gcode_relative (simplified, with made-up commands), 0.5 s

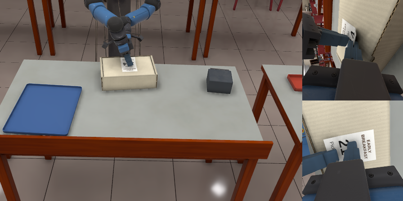R 596 90 100, 4 32 -95, 99 13 8, 0. L 547 77 98, 87 12 -47, -47 -6 -88, 0. Base. Camera 2054 113 1045, -77 5 -63, 3 100 5

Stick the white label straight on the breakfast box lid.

T1 G91 G1 X20.9 Y3.0 Z-3.3
T2 G91 G1 X0.0 Y0.0 Z0.0 A-0.1 B-0.1 C0.0 S0.4
